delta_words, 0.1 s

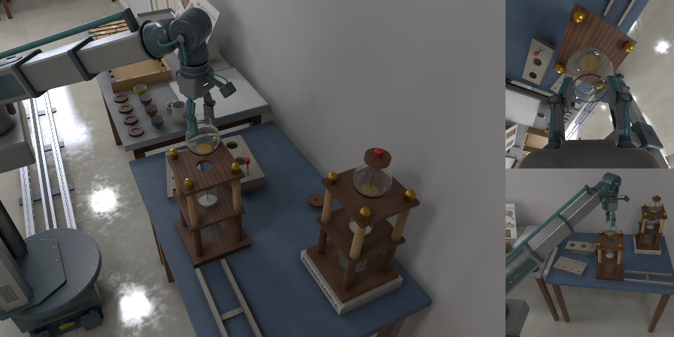R -128 587 829, 0 100 0, -57 0 -82, 49. Camera 1011, 0 67 75, 100 1 0

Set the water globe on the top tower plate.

R left 1 down 6 near 5 tipaway 0 close 6
